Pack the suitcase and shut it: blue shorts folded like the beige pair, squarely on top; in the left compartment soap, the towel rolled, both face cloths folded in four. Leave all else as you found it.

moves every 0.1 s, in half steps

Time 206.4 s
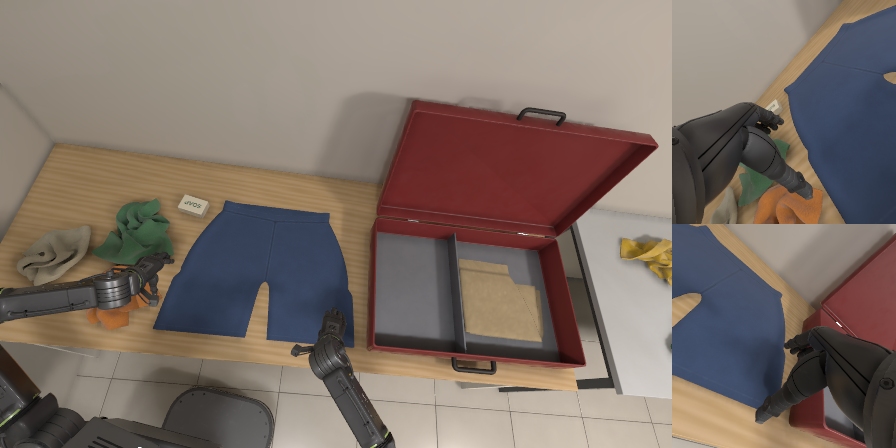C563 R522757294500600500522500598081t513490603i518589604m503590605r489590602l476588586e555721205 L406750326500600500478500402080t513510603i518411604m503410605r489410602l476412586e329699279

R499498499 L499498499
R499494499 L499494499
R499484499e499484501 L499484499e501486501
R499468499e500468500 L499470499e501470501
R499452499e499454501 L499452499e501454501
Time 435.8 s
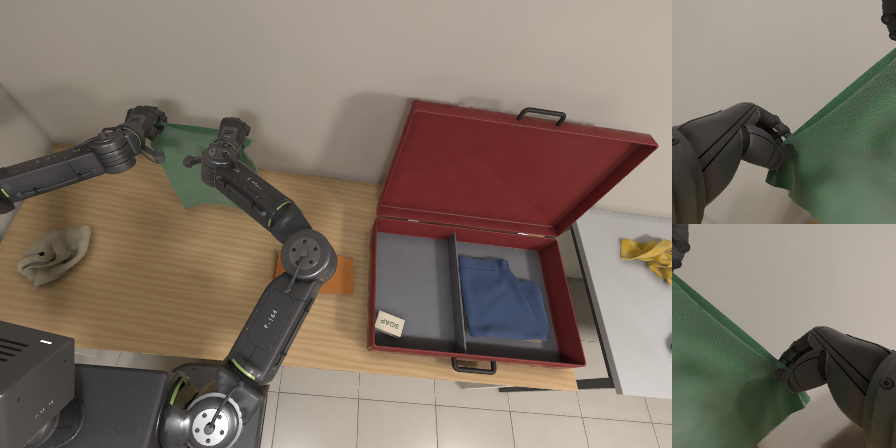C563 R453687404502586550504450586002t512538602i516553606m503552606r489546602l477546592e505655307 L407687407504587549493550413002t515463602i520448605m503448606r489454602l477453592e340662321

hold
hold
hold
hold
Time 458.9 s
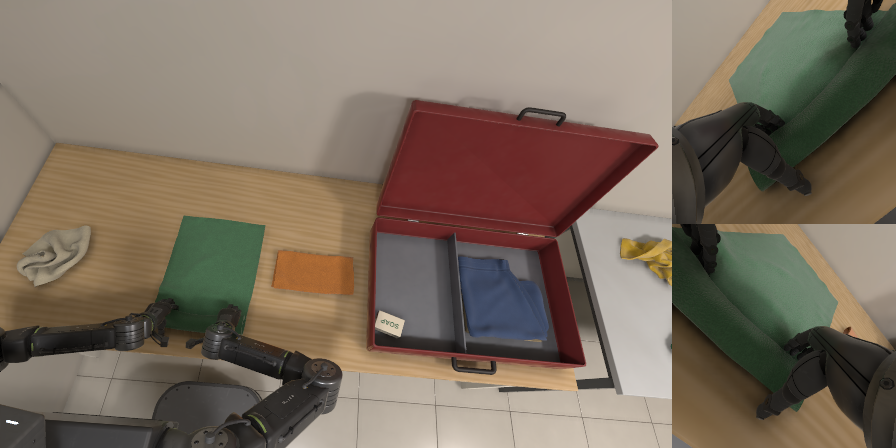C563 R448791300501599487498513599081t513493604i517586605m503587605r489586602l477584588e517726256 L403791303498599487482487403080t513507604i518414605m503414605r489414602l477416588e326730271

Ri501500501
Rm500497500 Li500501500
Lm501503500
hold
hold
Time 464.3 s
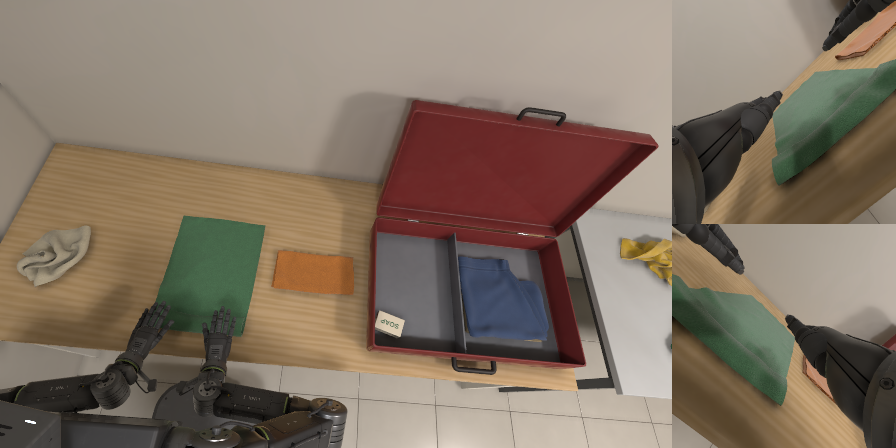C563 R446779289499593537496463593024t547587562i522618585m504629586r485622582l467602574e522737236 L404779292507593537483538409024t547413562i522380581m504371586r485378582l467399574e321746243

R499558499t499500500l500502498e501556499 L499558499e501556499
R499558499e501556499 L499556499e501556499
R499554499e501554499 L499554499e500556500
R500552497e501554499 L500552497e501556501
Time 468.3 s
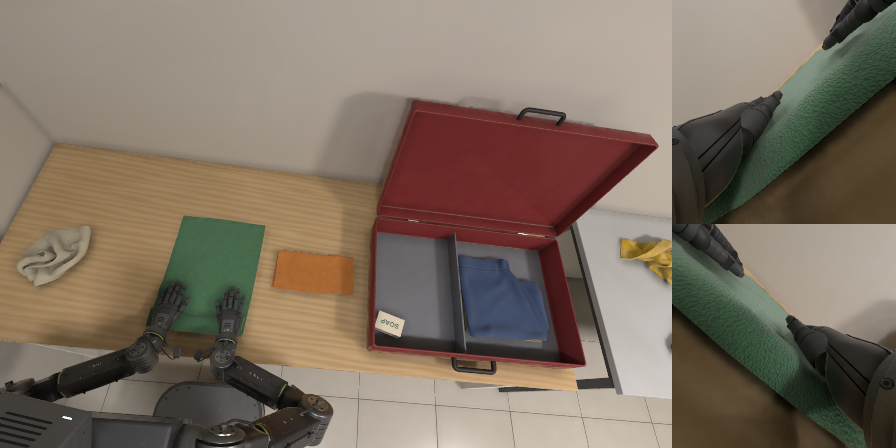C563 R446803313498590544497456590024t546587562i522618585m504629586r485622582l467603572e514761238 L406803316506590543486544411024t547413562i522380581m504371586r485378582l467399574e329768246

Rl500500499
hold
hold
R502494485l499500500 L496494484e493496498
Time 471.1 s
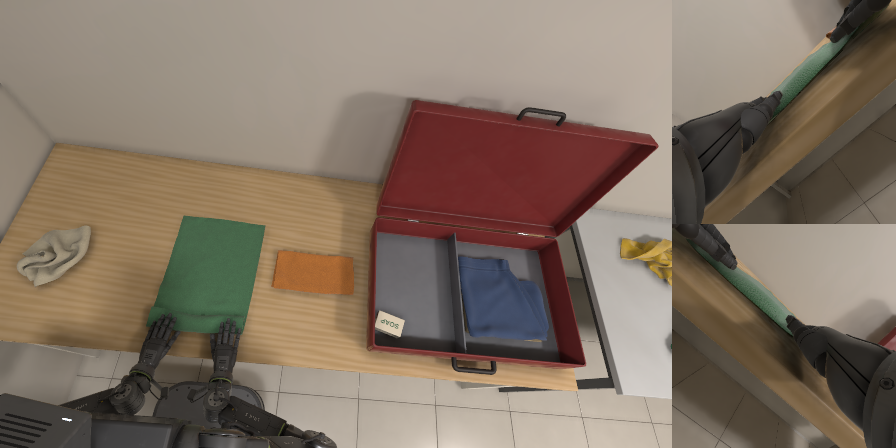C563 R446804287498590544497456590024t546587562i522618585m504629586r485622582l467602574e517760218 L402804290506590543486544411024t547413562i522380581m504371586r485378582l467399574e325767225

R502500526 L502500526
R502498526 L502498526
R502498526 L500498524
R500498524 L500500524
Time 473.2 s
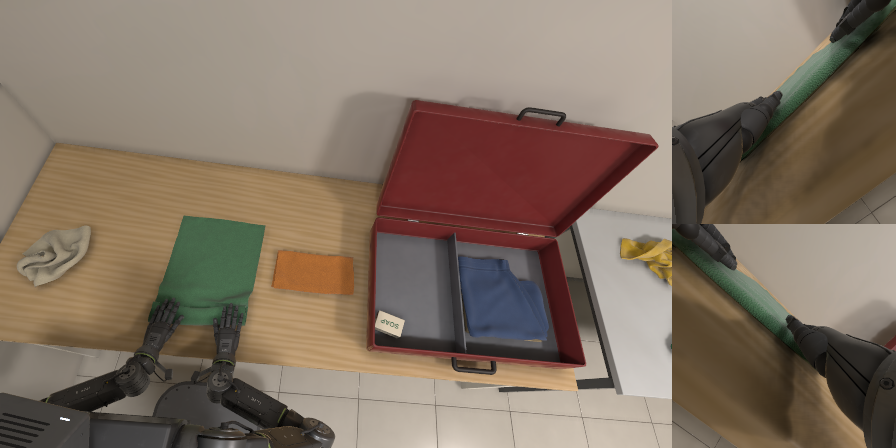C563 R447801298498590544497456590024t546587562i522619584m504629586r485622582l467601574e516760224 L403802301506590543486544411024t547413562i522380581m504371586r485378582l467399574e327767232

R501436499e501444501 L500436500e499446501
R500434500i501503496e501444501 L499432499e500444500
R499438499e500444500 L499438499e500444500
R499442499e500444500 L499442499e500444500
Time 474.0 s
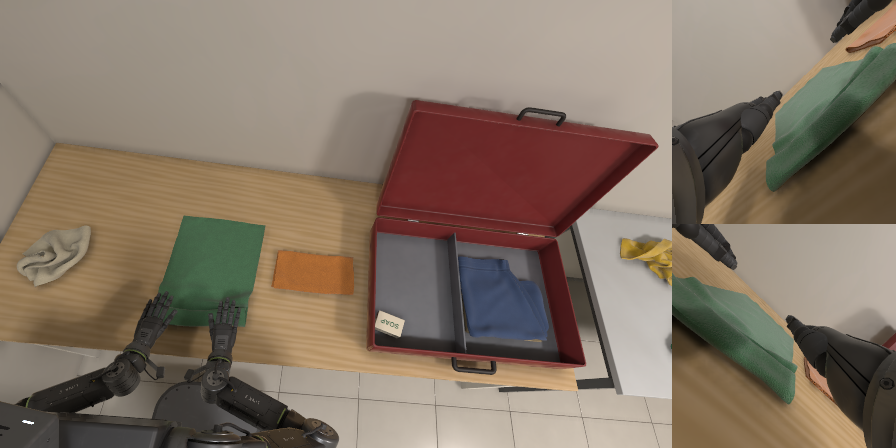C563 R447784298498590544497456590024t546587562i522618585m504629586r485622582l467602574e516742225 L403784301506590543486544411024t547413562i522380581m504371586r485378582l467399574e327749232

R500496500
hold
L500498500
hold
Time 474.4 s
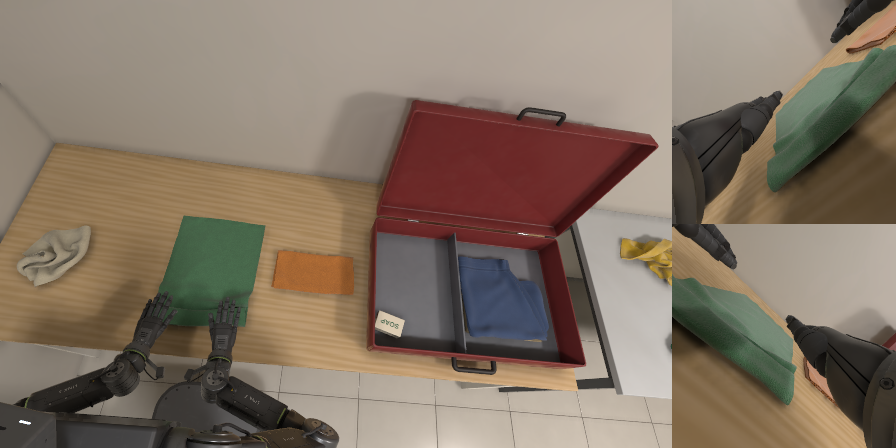C563 R447784298498590544497456590024t546587562i522618585m504629586r485622582l467602573e516742225 L403784301506590543486544411024t547413562i522380581m504371586r485378582l467399574e327749232

Rl500500499 Ll499498497
Ri500499500 Lt503502501i500501502
Ri500502497 Lt517518511i498508509m500506506r501502503
Rl500500499 Lt517543527i497519517m500519514r502510510l501501501
Rl499503497 Lt498567538i496526519m499526516r503522516l505506507
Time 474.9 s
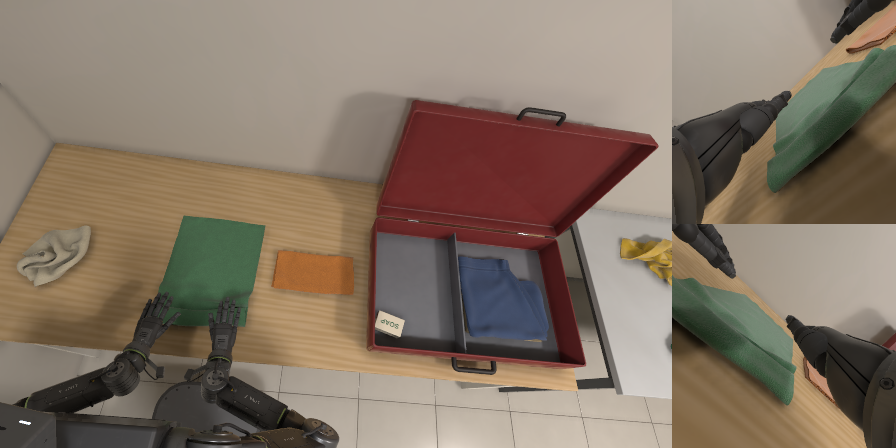C563 R447784298498590544497456590023t546587562i522617586m504629586r485622582l467600575e516742225 L403784301506590543486544411032t561427572i521387590m504378592r486380585l467399574e327749232

Lt460579534i497519513m499527513r503524516l508510509
Lt451562518i498515508m500523507r503521511l508510509
Lm500514503r502513505
Rl500500499 Lt482516497l502505503
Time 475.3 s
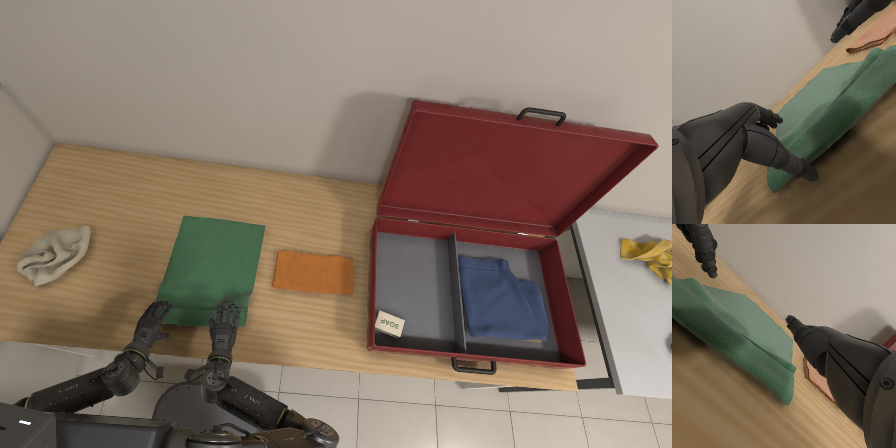C563 R447784298498590544497456590024t546587562i522618585m504629586r485622582l466603573e516742225 L403784301506590543486544411080t520505605i518409604m503408605r489407601l475410584e327749232

Rl500502498 Lt493506498
Rt504498502i500501499m500499501 Ll501500500
Rt517482511i499494506m500493506r501497503
Rt517457527i497482515m500484513r502490510l502498502
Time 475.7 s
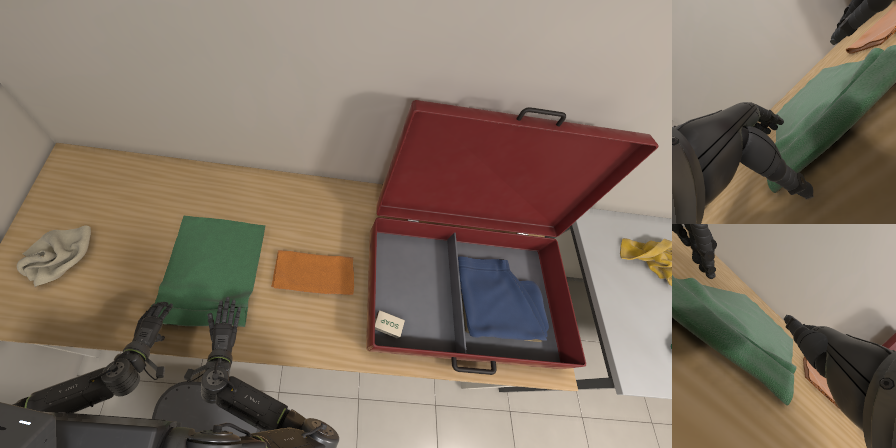C563 R447784298498590544497456590026t551584565i522617585m504627587r485622582l466604571e516742225 L403784301506590543486544411080t513510603i518411604m503410605r490410602l477415587e327749232

Rt498434538i496474518m500474516r503484513l504495506
Rt461422533i497480513m500469514r503476515l508489511
Rt454442519i498487506m500476507l508488510
Rt461466505m500486503r502486506
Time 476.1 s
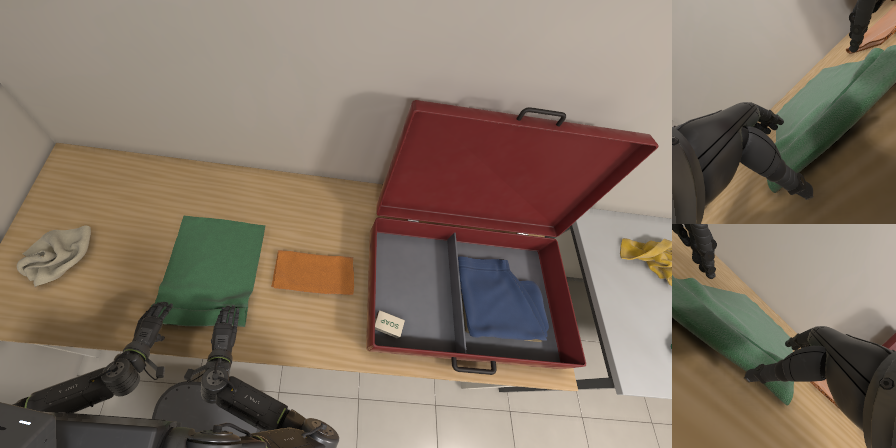C563 R447784298498590544497456590074t533506606i518591603m504595605r488598599l474594581e516742225 L403784301506590543486544411080t513511603i518411604m503410605r490410602l477414587e327749232

Rt481483497r501492503
Rt492491497l501498502
Rt496495498
hold
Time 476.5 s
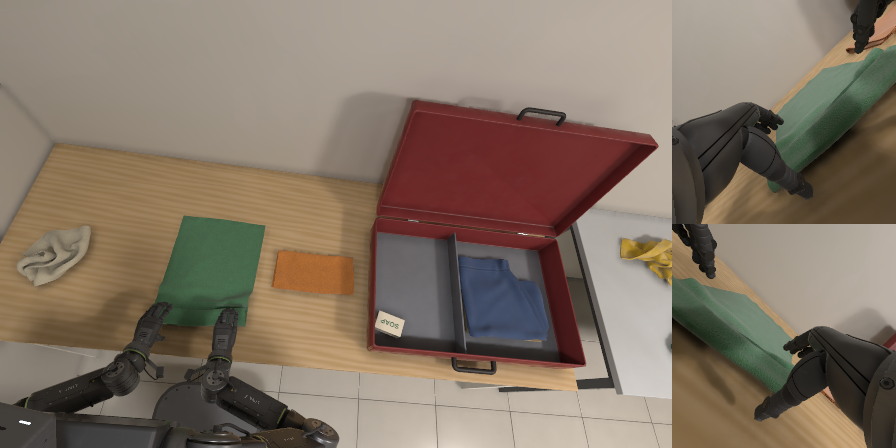C563 R447784298498590544497456590081t514490603i517586605m504590605r489591602l476589585e516742225 L403784301506590543486544411080t513511603i518411604m503410605r490410602l477414587e327749232

hold
hold
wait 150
R499500501499500499500t500510502i500495501m500495500r500494500l500496502 L501500499t500491501i500508501m500505500r500506500l500505503
R497502503497500500500t500516502i500489501m500490500r500488500l500491504 L503502500497500500500t500485501i500514501m500511500r500511500l500510504
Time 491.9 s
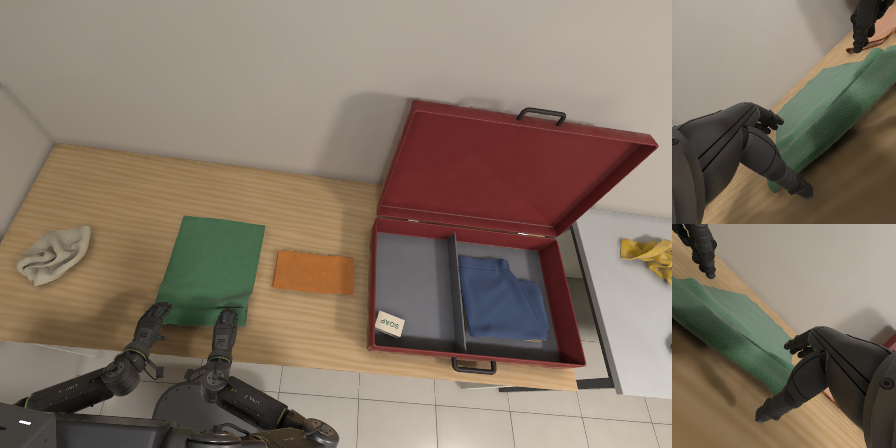C563 R447784299499590544497456590081t512491603i517587605m504589605r489589602l476586587e516742225 L403784301506590543486544411080t513509604i518412605m503411605r490411602l477415588e327749232

R497502506496500498500t500516501i500489500m500489500r500487500l500490505 Lt500485501i500514501m500512500r500513500l500511504
R497502506494500500500t500512500m500489500r500487500l500489503 L503502503494500500500t499487500i500512500m500512500r500513500l500512502
R498502507t500510500i500493499m500488500r500487500l500488501 L503504503t499487500i500512500m500512500r500513500l499511500
R500504506494500500500i500489500m500488500r500487500l500488500 L503504503494500500500t500488500i500511500m500512500r500512500
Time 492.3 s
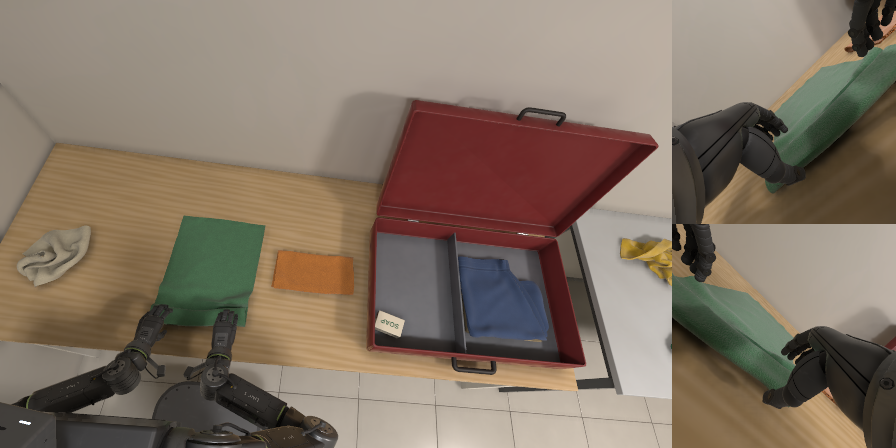C563 R447784300499591541497459591054t513508605i517575605m504575605r490573602l477571592e515742226 L404785302506591541486541410051t512491604i518430605m503426605r490428602l477432593e328749233

R500504506t500507500i500487500m500488500r500489500l500497500 L501504501496500501500t500494500i500505500m500512500r500510500l499501499
R497504506494500500500i500493500m500495500r500495500l500497500 L501502501496500501500t500497500i500505500m500505500r500505500l500501500
R497502506i500495500m500495500r500497500l500499500 L503502503496500501500t500498500m500505500r500503500
R497502506494500500500t500500499i500499500m500499500 L503502503496500501500t501494499i500505499m500501500
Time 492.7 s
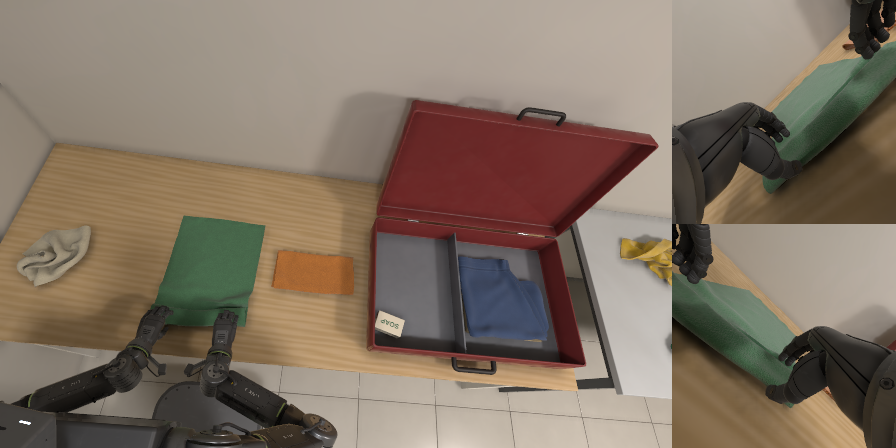C563 R447785301499592539497461592037t513515605i517563605m504564606r490563602l477565592e515743227 L404785302506592539486539409035t512484605i518437605m503436605r490437602l477436592e328750234

R498502507t501508498i500495499m500496499 L503502503494502500500t500499500i500501500m500502500
R498504507494500500500t500501500i500499500m500498500 L503504503494502500500t500492499i500504500m500502500
R498504507t500507499i500496499m500497499 Lt500502500i500499500m500501500
R497502506494502500500t501514497i500492499m500495499 L501504501496500501500t500502500i500499500
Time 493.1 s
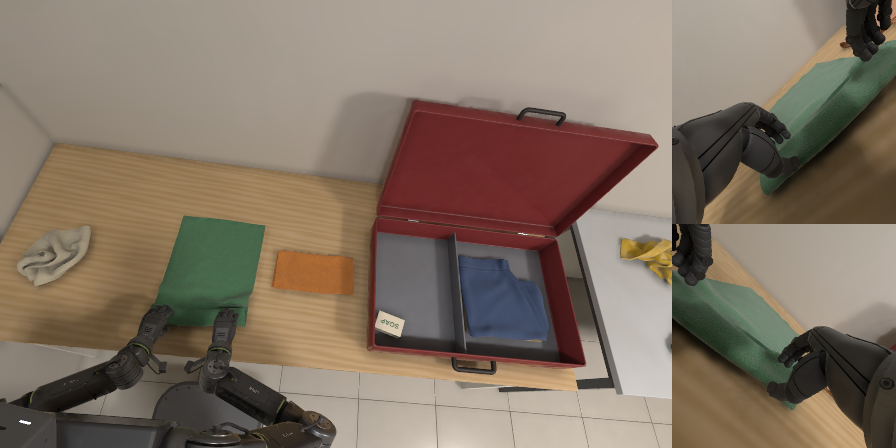C563 R446786302499593536497464593030t513518604i517560605m504561605r490562602l477564592e514743229 L405786303506593536485536408027t513479604i518441605m503438605r490437602l477436592e329750235

R497502506t500499500i500501500m500501500 L503502500496500501500
R497502506494500500500t500495501 L504504502496500501500
R498502507 L504504502494500500500
R498502507496500498500 L503504503494500500500
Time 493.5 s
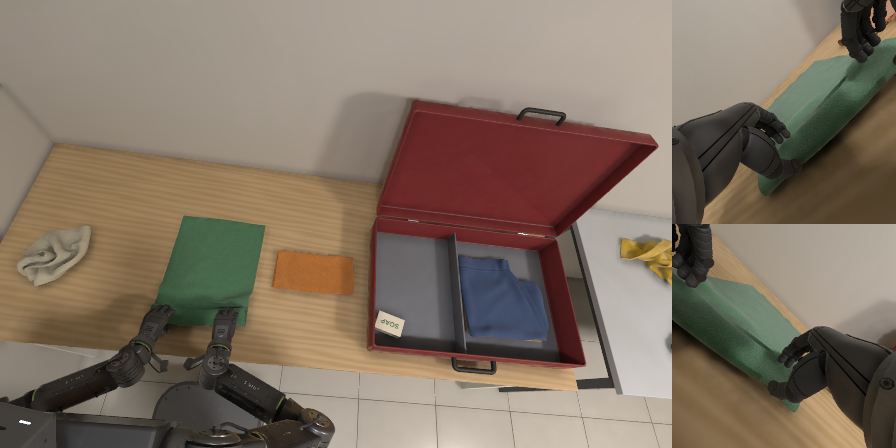C563 R446786303499594534498466594030t513519604i517561605m504562605r490562602l477564592e513743230 L405787303505594534485534407032t513483604i518439605m503438605r490437602l477436592e330750236

R498504507496500498500 L503502503
R497504506494500500500 L503502503496502501500
R498508504494500500500 L501506501496502501500
R499512501494500500500 L500512500493500501500
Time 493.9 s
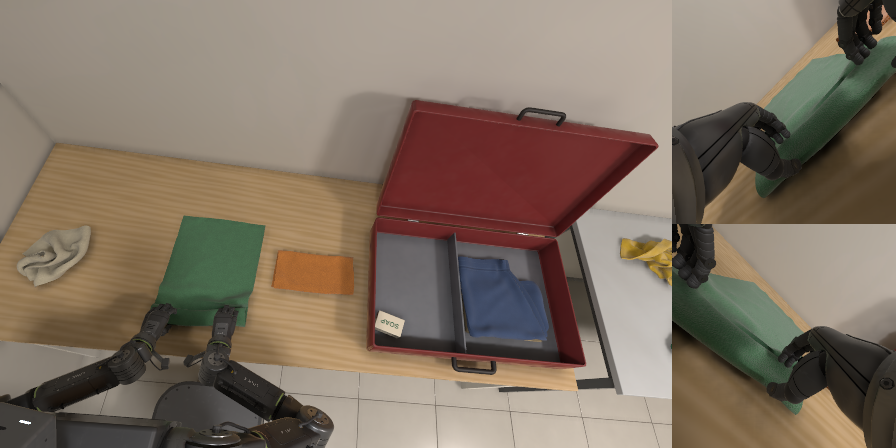C563 R446787304500595531498469595031t513518604i517561605m504562605r490562602l477564592e513744231 L406787304505595531484531406032t513483604i518439605m503438605r490437602l477436592e330750237

R500516500494500500500 L501516499
R500516500494500500500 L501518499494500500500
R500514500 L500516497
R500512500 L499512499
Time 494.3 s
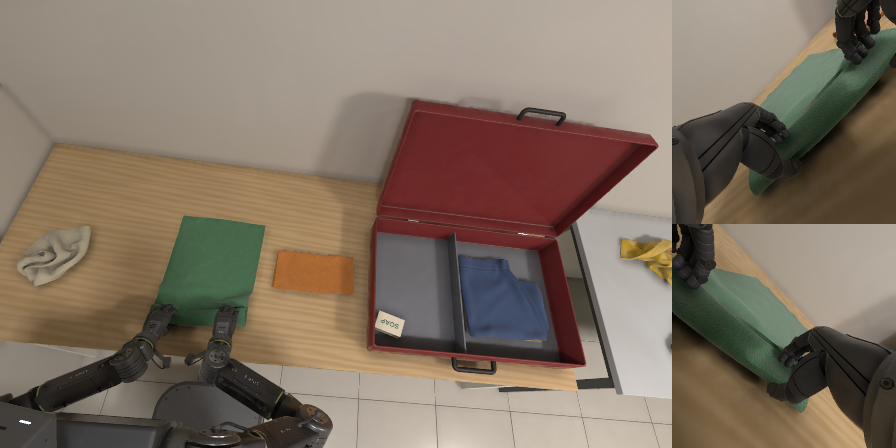C563 R446790305500596528497472596031t513518604i517561605m504562605r490562602l477564592e512744232 L406790304505596528485528405032t513483604i518439605m503438605r490437602l477436592e331751237

R499510499 L499508499
R500508497 L499508499
hold
hold
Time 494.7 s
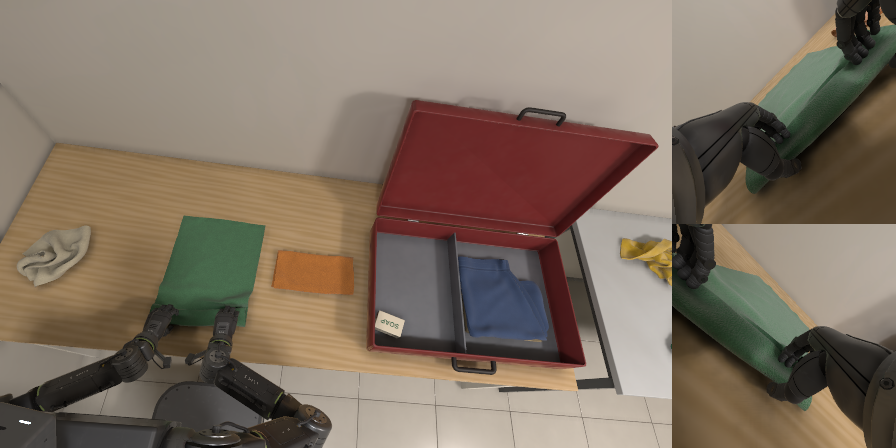C563 R446792305500596528498472596031t513518604i517561605m504562605r490562602l477564592e511744232 L406792304505596528484528405032t513483604i518439605m503438605r490437602l477436592e331751237

hold
Rt500502500i500498500m500498500r500498500l500498500 Lt500498500i500503500m500502500r500502500l500502500
Rt500504500i500496500m500495500r500496500l500495500 Lt500496500i500505500m500505500r500505500l500504500
Rr500496500 Ll500504500
Rt500504500i500496500m500495500r500496500l500495500 Lt500496500i500505500m500505500r500504500l500505500
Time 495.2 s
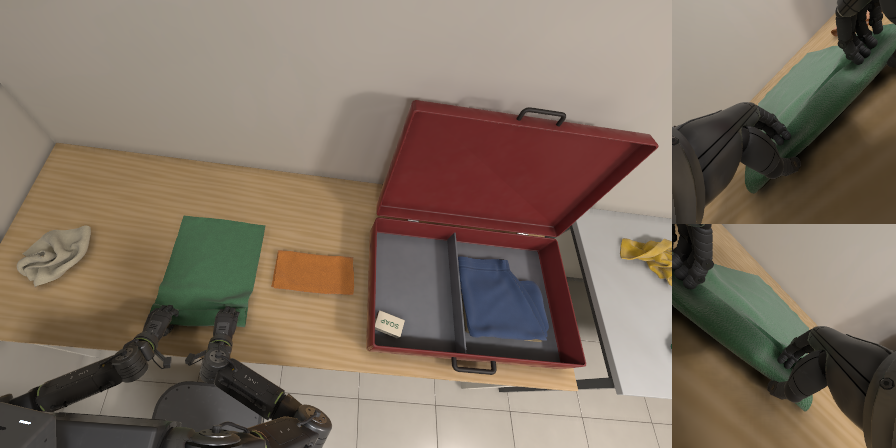C563 R446792305500596528498472596025t513521604i517558605m504559605r490559602l477560592e512744232 L406792304505596528484528405025t513480604i518442605m503442605r490441602l477439592e331751237

Rt500503500i500496500m500495500r500496500l500495500 Lt500497500i500505500m500505500r500504500l500505500
R500500497t500503500i500496500m500495500r500496500 Lt500497500m500505500r500504500l500505500
Rt500503500i500496500r500496500 Lt500497500r500504500
Rt500505499m500499499r500495500l500496500 Lt500498500i500501500m500501500
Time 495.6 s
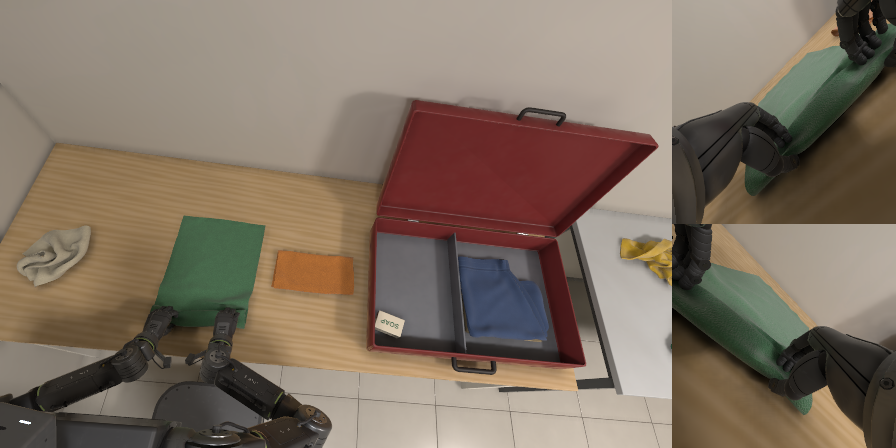C563 R446792305500596528498472596018t513523604i517555605m504554605r490554602l476555592e512744232 L406792304505596528484528405018t513477604i518446605m503446606r490446602l477445592e331751237

Rt501517495i500492498m500495498r500495500l500496500 Lt501489497i500507498m500504498r500507500l500506500
Rt503527489i500486495m500492497r500495500l500496500 Lt502478492i499513495m500507497
Rt503526488i500486494m500491497 Lt503473489i499516494m500509497
Rt502516492i500489496r500497500l501497500 Lt501482492i500511496m500506498l501502500
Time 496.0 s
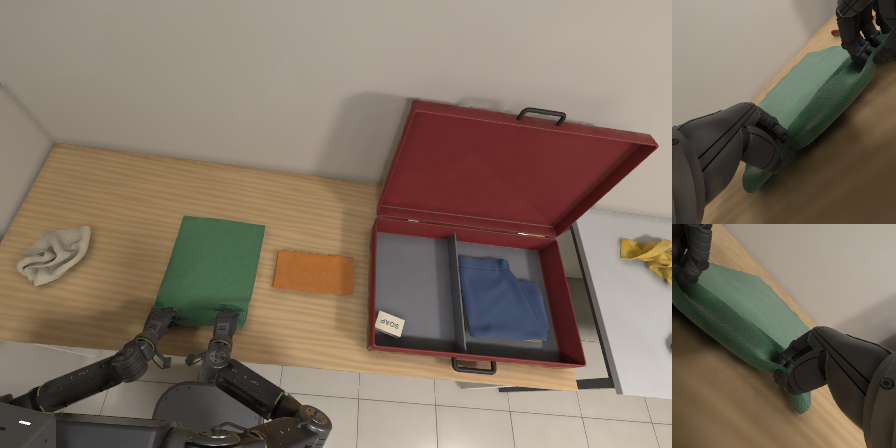C563 R446792304500596528498472596001t514536601i518550604m504549604r490549602l476551592e512744232 L406792304505596528484528405003t514467602i517452604m503450604r490452602l476450592e331751237

Rt501511495i499491497m500496499 L499502499t501487495i500509497r500502500l501502500
Rt500506498i499494498m500498500r500498500l500497500 Lt500491497i500508498m500503499r500503500l500502500
R500502500t500502500i499495499r500498500 Lt500495499i500506499m500502500l500503500
Rt500499501i500496500r500498500l500498500 Lt499498500i500505499r500503500
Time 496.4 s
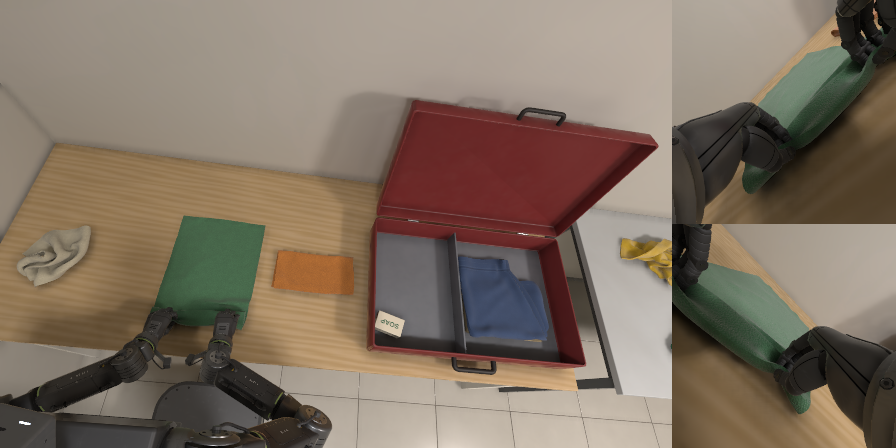C563 R446792304500596528497472596001t514536601i517550604m504549604r489547602l477548592e512744232 L406792304505596528484528405003t514467602i517452605m503451604r490453603l477453592e331751237

Rt500502500i500495499m500498500r500498500 Lt500495499i500506499m501503500r500503500l500502500
R501502499t501512495i500490497m500495499r500498500 L499502499t501485494i499511496m501506498l500502500
Rt503523488i499485493m500493497l500499500 Lt502475487i499517493m501509497r500503499
Rt503524487i499484493m500493497r500498500 Lt502474486r500503499
Rm500493497l500499500 Li499517492l500501500
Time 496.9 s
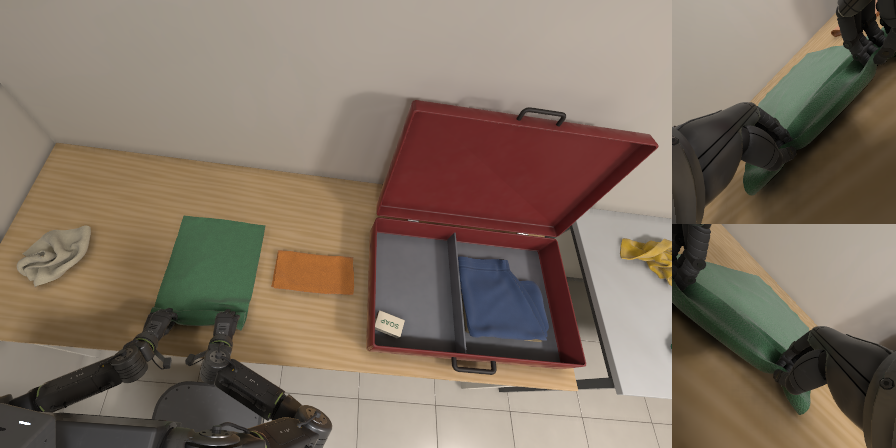C563 R446792304500596528497472596000t513536602i516549605m503547604r489545603l477546592e512744231 L406792304505596528484528405001t514467603i518453605m504453605r490456603l477455592e331751237

Li499518492m500508496r500503500l500501500
R500502497m501493497l500499500 Lt502474486m500509496l500502500
Ri501483493m501492497r500498499l500499500
Rt504523487 L497502497499500501500i500519492r500502499
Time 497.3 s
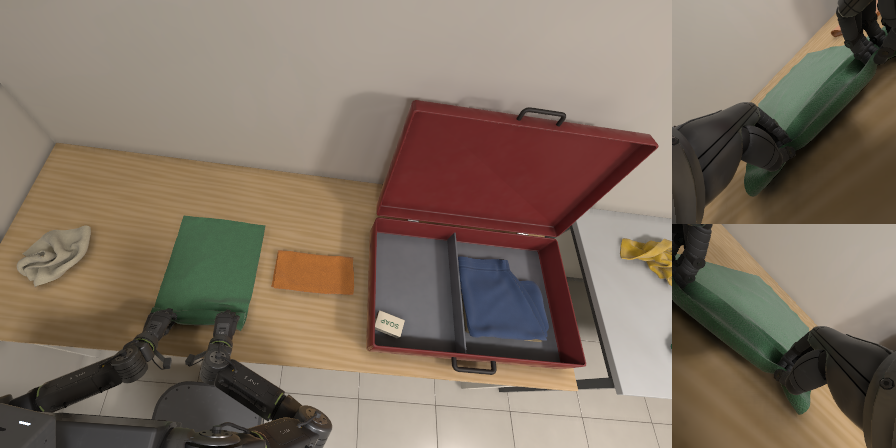C563 R446792304500596528497472596000t513536602i513549604m503547604r489544602l477545592e512744231 L406792304505596528484528405000t513466603i515453605m504454604r489457603l476457592e331751237

R500500494497500500500 L497500497r500502499
R500496492l500499500 L497498497496500501500
R499494487494500500500t504524487 L499496496493500501500t503473486m500509496r500503499l500501500
R501494486494500500500 L499494496
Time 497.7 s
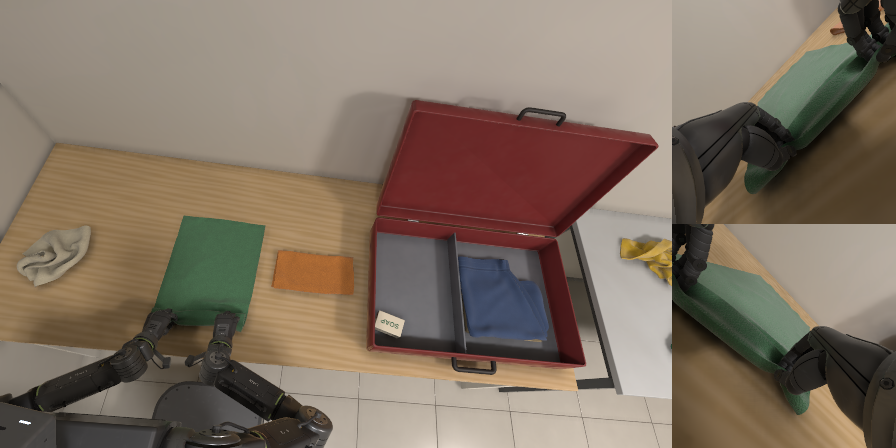C563 R446791303500597526497474597000t513536602i513549605m503546604r489543602l476544592e512744231 L405791303504597525484526405000t515466603i519453606m504454605r489459602l476458592e331750237

R499494484493500501500r500499500 L500494494493500501500i497519491
R499492484494500500500i503483493 L500494494
R499492484494500500500 L500494494493500501500t502473485m500509496l501501500
R498492486494500500500m501492496 L499492496i498520491
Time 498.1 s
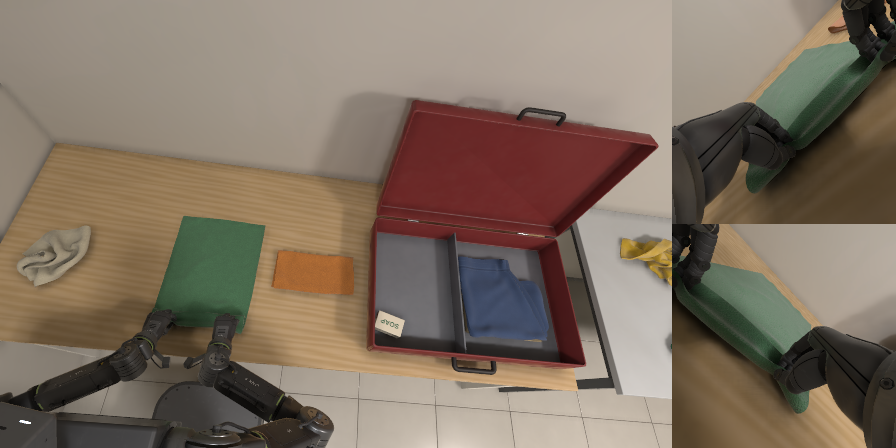C563 R446790301500597523497477597000t513536602i515549605m503547605r489543602l476544592e513744231 L405791302504597522484522404000t513466603i517453606m503455605r489460602l477459592e331750238

R498494489i502482493r500499500
Lm501509496
Lt503472485i497520491r500502500
Rm500491496l500499500
Ll500501500
Li497521490m501510495
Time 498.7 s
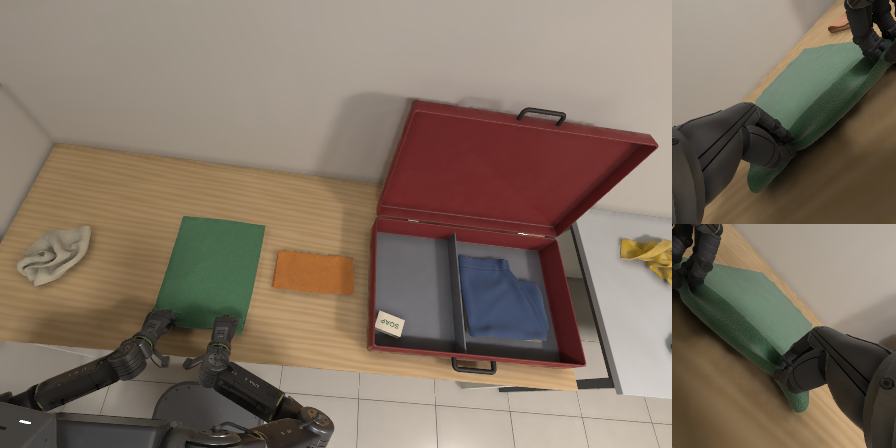C563 R446790300500598521497479598000t514536602i515548605m504546605r489542602l476543592e513743231 L405790302504598521484521404000t514466603i519454606m503455605r489461602l477459592e331750238

Rt503525486 Le490490525
L500498497t503471484e478478559
Le470466588
Le470458604
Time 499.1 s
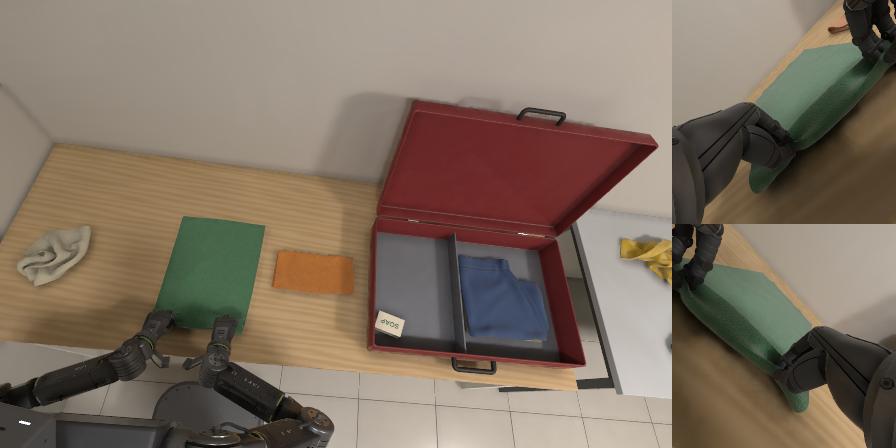C563 R446790299500598521497479598000t513536602i515548605m504546605r489542602l476543592e513743231 L406790302504598522484522404000t514466604i518454606m505456605r489462602l477460592e328748245

L499500499497500500500e476452607
Le484446607
Le491442606
R501498499497502500500 Le500442600
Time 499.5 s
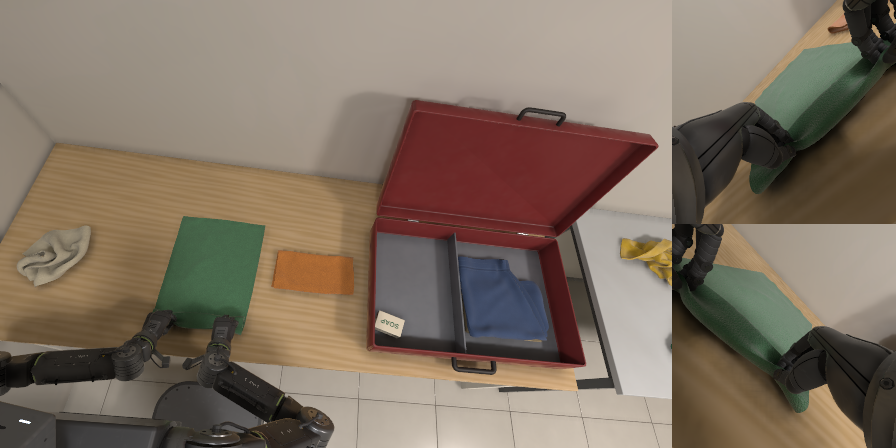C563 R446790300500598521497479598000t513536602i515548605m504546605r489542602l476543592e513743230 L406790302504598521484521404000t514466604i518453606m505456605r489462602l477460592e325740262

R501494504493502498500 L497494506493500501500e504450581
R501488513486500499500 L497488514486500502500e503460560
R501484521483500499500 L498484521481500503500
R500482524480500499500e498492545 L500482524479500503500
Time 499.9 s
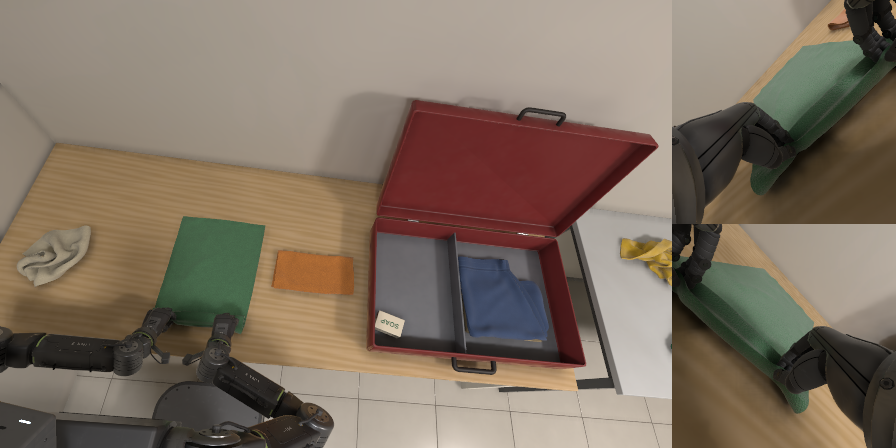C563 R446789301500599515498485599000t513536602i515548605m504546605r489542602l476543592e513743233 L405789304503599516484516403000t514466604i518453606m505456605r489462602l477460592e326733273

R500484527477500499500 L502484526476500503500
R502486528473500500500 L503486527473500506500
R502488528470500500500 L502490528472500504500
R502490531469500499500 L502490531470500506500
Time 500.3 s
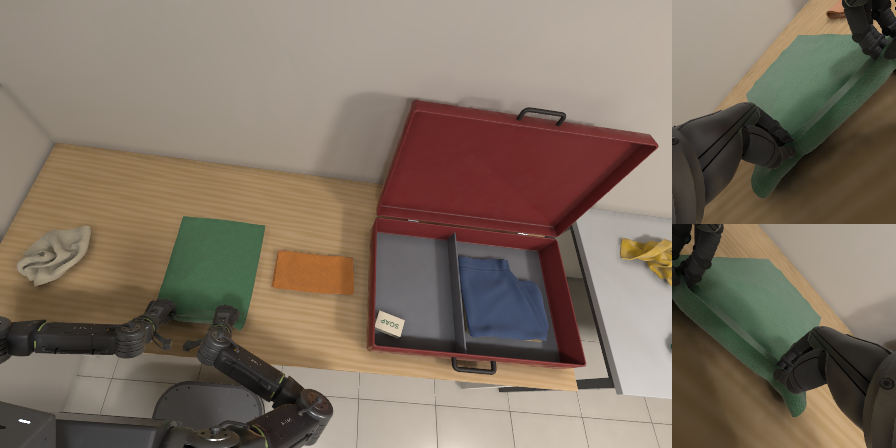C563 R446787305500600502498498600000t514536602i515548605m504546605r489542602l476543592e512742241 L406787308500600502484502401000t514466604i518454606m505456605r489462602l477460592e327730277

R500494530469500499500 L502492531470500503500
R500496530472500499500e488486560 L503494530472500504500e515472537
R500498527475500499500r500499500e493480558 L503498530476500503500e517474536
R502500526480500499500e496478552 L502500526479500503500
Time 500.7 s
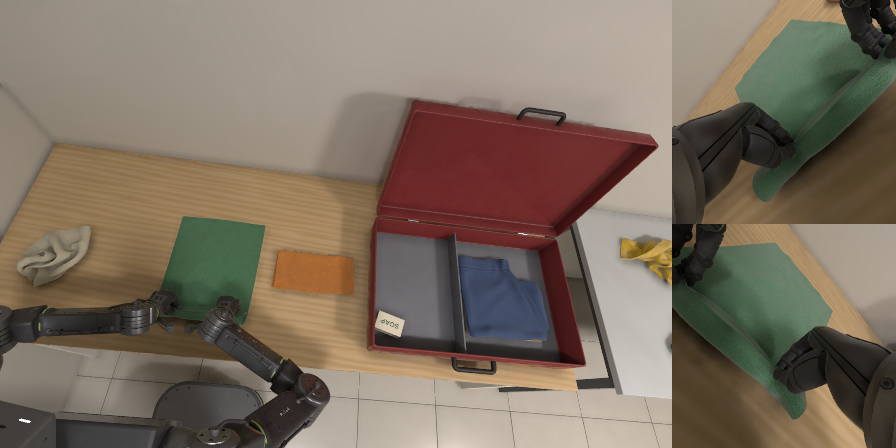C563 R446786310501599485498515599000t514536602i515548605m504546605r489542602l476543592e510740250 L406786313498599486484486402000t514466604i518454606m505456605r489462602l477460592e329726283

R503502524483500499500e494484544 L500504524483500502500
R502506523486500499500e491488535 L501504521486500502500
R501506521487500501500i501482492e490490531 L501506521489500502500
R501506521489500500500e490488528 L501506521490500501500t503471484
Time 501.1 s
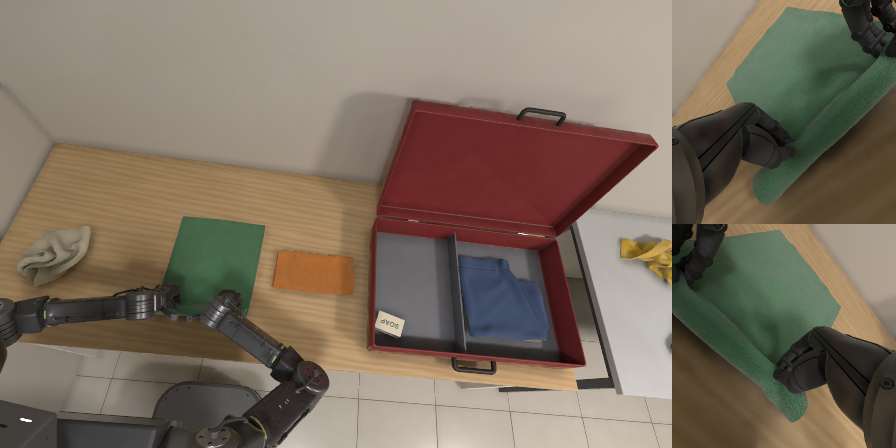C563 R447787314501597476498524597000t514536602i517548605m504545605r489541602l476543592e509738256 L406787316496597477484476404000t514466604i518454606m505456605r489462602l477460592e331724286

R501504518497500500500t501518491i500487494m500496497r500503500l500503500e495492518 L501506518497500500500t502478489i499515493m499505497r500496501l499496500
R499504514508500500500t496503498i496497498m500504500r500509501l500506500 L502504514507500499500t500494497i500502498m499496499r499489501l498490501
R501502510517500501500t495490502i496506500m500511502r500514501l500512500 L501502510517500498500t499508500i500492499m498490500r500485500l499483501
R501502507523500501500t496487502i498507500m500511502r501509500l500509500 L501502507521500497500t498511501i499491499m499490500r500490500l500486500
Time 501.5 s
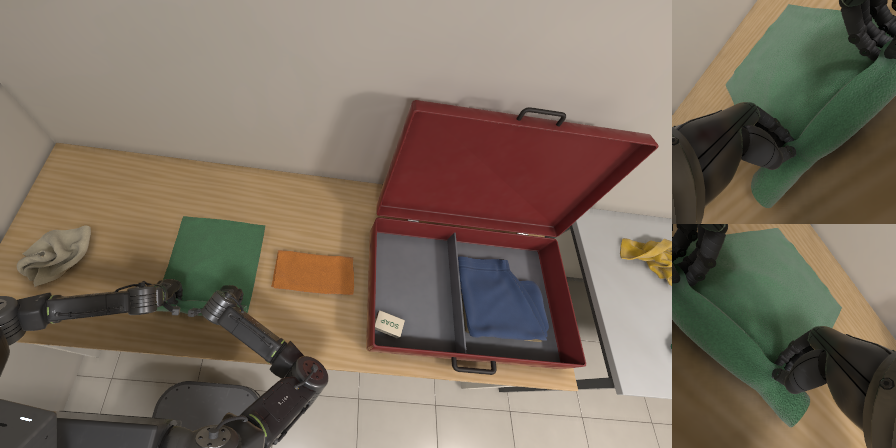C563 R447788317501597478498522597002t515535602i518550605m503548604r489548603l476549592e508737258 L406788319496597478484478404003t514467603i518451606m504451605r488453603l475452593e332724286

R500500508524500500500t497486502i499507500m500509501r500507499 L501500507524500497500t499513501i499492499m499491500r501493499
R500498508525500501500t498495501i499502500m500501500r500501499l501502500 L500500508524500497500t499505501i500498500m500498500l501498499
R498498507525500501500t500494500i500504500m500504500r500506500l501507500 L500498508526500495500t500505500i500496500m500496500r501493500l501495499
R500496506527500503500t500492500i500508500m500508500r500510500l500510500 L500498506526500495500t500508500i500492500m500492500r500491500l501491500
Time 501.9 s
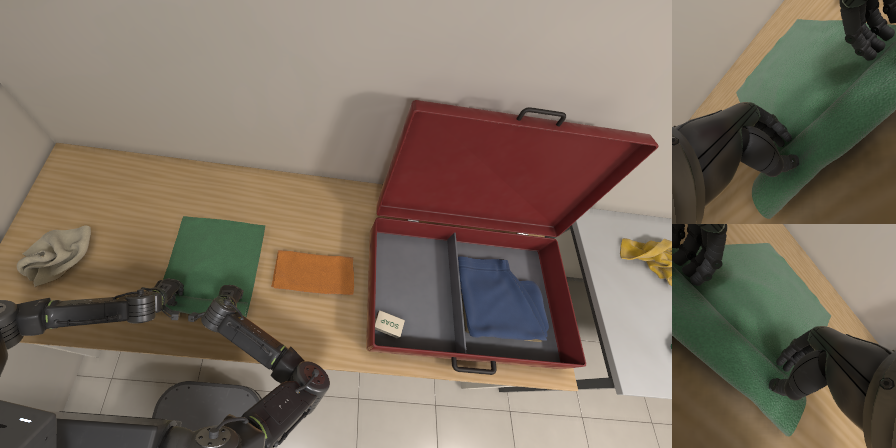C563 R447788319500600491498509600020t512523605i517555605m503555605r489555602l477556592e509738255 L407788321498600491484491402020t512477604i518445605m503444605r489446602l477443592e331725284

R500496506528500501500l500509500 L501496504528500496500m500492500r500491500l500491500
R501496504528500501500r500506500l500506500 L501496504528500496500r500494500
R500496506530500500500 L501494504530500494500
R500496503530500500500 L500494503530500494500e493510487
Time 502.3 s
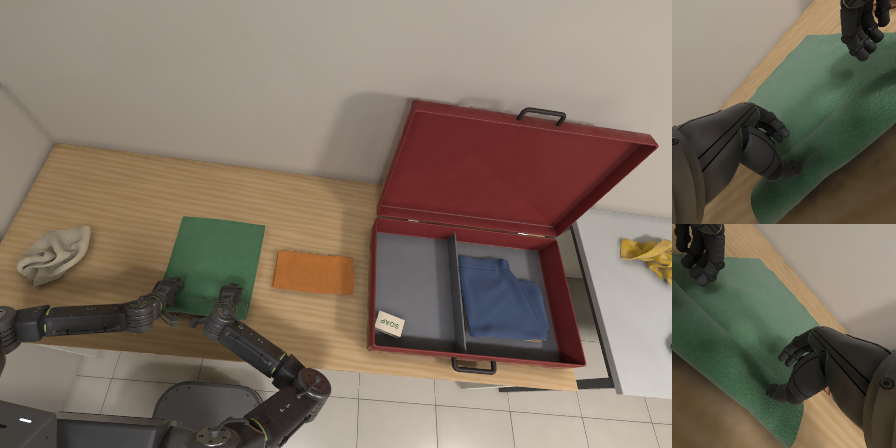C563 R447787320500600507498493600035t512515604i517563605m503564605r489564602l477565592e510739251 L407788323501600507484507402036t512485604i517437605m503436605r490437602l477434592e330728281

R499492501531500501500 L500492503530500494500
R499490499528498501500 L499492499528500496500
R499486493525500501500 L499488493524500497500
R499484487520500501500 L499482487520500498500
